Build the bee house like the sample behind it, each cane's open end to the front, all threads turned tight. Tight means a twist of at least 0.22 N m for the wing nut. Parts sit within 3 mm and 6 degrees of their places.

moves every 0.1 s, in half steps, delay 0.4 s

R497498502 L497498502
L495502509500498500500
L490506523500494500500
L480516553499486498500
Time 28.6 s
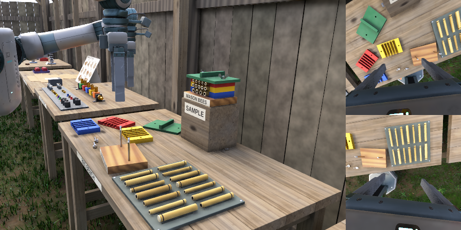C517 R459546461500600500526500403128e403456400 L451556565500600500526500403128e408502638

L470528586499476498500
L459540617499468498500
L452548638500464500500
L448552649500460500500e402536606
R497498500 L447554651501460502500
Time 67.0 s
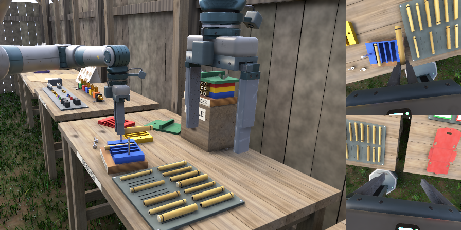C517 R517546377500600500551500414128e481456303 L447589505501600499539499408018e376528558

L496578501e496532498
L499546498
hold
hold
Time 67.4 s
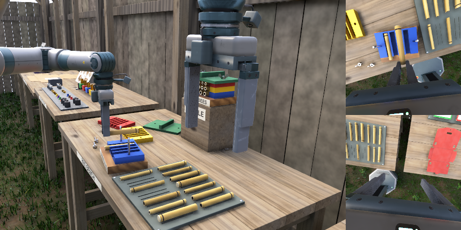C517 R517546377500600500551500414128e481456303 L435600514500600499536499407018e364534560

hold
hold
hold
hold
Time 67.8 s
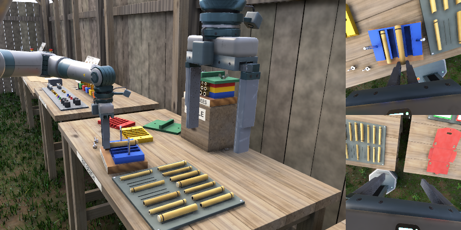C517 R517546377500600500551500414128e481456303 L435608514500600500536500407018e363536559

hold
hold
L498498497
hold
hold
L499498498
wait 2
L499502498
L499510498
L499522498
L499532498
L500536500
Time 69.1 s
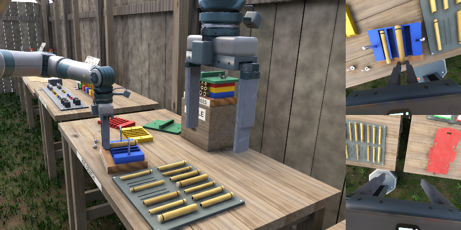C517 R517546377500600500551500414128e481456303 L435608514500600500536500407018e364536559

L497536500
L497524500
L497512500502500499510
L499504498502500499509
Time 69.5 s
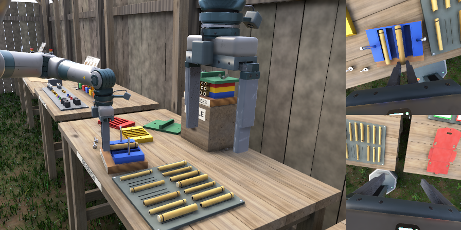C517 R517546377500600500551500414128e481456303 L436612514500600500536500407018e364538559

L499500498
hold
hold
hold
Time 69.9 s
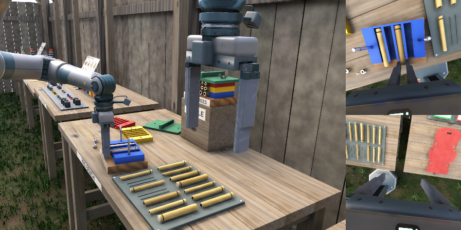C517 R517546377500600500551500414128e481456303 L435616514500600500536500407018e364540559

hold
hold
L499486498
L499468498
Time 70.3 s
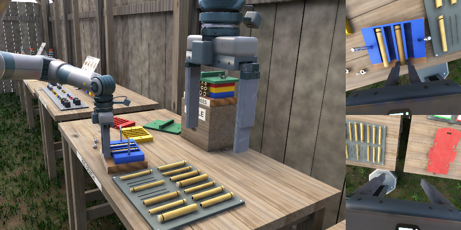C517 R517546377500600500551500414128e481456303 L435616514500600500536500407027e364540559

L499434498
L504408495500494500507
L526410475500468500500
L555430453498436501500e583472489
L579460432498408501500
L595480424500392500500
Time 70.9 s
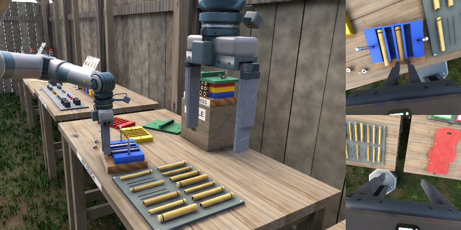C517 R517546377500600500551500414128e481456303 L436610514500600500536500407027e364537559

L601496425500384500500
L606504434500382500500
L608512447499380498500
L611516455499380498500
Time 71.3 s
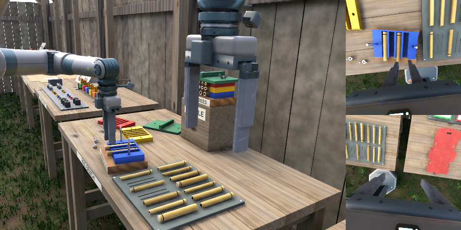C517 R517546377500600500551500414128e481456303 L444600507500600500566500425034e379534557

L613518463500380497500
L616520467502382499500e597516443
L618520473502382499500
L617520475500382497500
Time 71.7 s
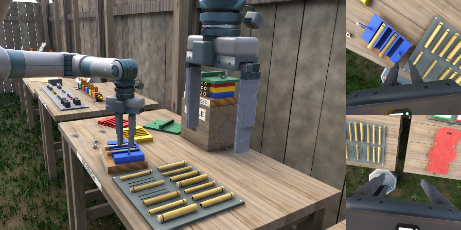C517 R517546377500600500551500414128e481456303 L462601497499600500598501480034e398537549

L619522477500380497500
L618524480500380497500
L621524483500380497500
L622524485500382497500
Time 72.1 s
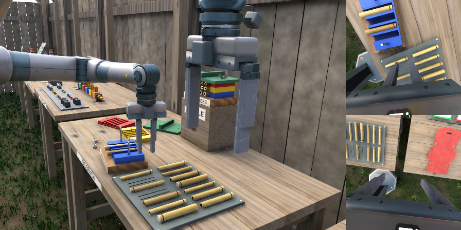C517 R517546377500600500551500414128e481456303 L481604491499600500590501545034e414539539

L620524486502382499500
L619524487503382498500
L611524487503388498500
L603522489502398496500
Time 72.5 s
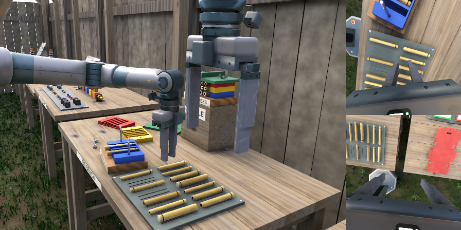C517 R517546377500600500551500414128e481456303 L500608488499600499543501590034e427542527

L582516492502418496500
L559510495500440497500
L533506500500464497500
hold
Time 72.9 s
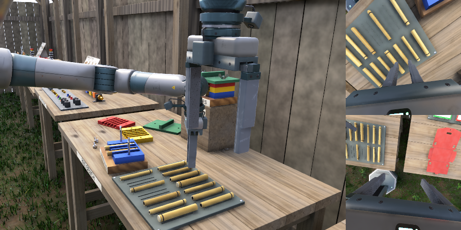C517 R517546377500600500551500414128e481456303 L519612485499600500480500598034e440544510

L502500503
hold
L497498500502500499500
L497498500
